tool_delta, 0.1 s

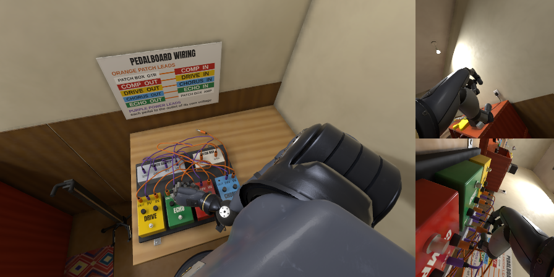R -99 642 293, -32 36 88, -94 -6 -32, 2, tips 18 34 107, 19 56 108, 7 45 63, -10 43 56, -22 42 50. L -537 311 46, -62 50 60, 36 86 -35, 33, tips 15 -13 110, 15 -80 110, 7 -43 74, -10 -40 66, -21 -39 60. Base. Head -46 52. Camera 749, 0 79 62, 100 0 0

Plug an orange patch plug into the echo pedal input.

R504499500500500500498t501510495i501491495m500500500r500500500l500500500 L500500500500500500501t500500500i499499500m500500500r500500499l500500500 B500500500
